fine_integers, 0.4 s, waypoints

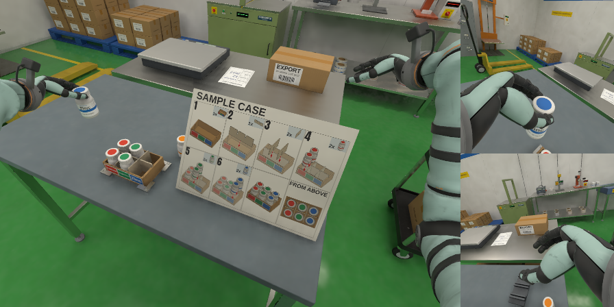R 535 -464 351, 66 48 -58, 59 -81 0, 45, tips 13 11 105, 17 68 105, 3 69 105. L 767 164 262, 39 -74 -54, -88 -47 0, 33, tips 12 -14 105, 17 -60 105, 4 -60 105. Base. Head -18 36. Camera 155 -32 570, 67 -25 -70, -31 -95 4
53534,-46401,35062,-24368,-7908,-12647,4509,1273,1065,10467,1746,6803,10509,300,6866,10513,76742,16438,26237,20529,-12408,11168,3307,1249,-1438,10455,1696,-5962,10542,421,-6048,10493,0,0,0,-3139,6268

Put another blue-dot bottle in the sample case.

53555,-46288,35108,-24376,-7920,-12650,4525,1268,1092,10465,1739,6741,10511,297,6863,10518,76762,16540,26220,20520,-12398,11169,1788,1367,-3724,9871,1691,-4667,10157,459,-5026,10174,-657,-3342,298,-3133,6268
